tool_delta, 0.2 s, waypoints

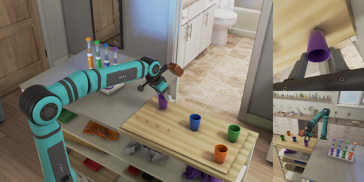R 129 882 1302, 35 91 24, -57 0 82, 52. Base. Camera 1856, -1 55 84, 100 1 0

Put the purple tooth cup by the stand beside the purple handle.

R507550468504500509497 B500500500
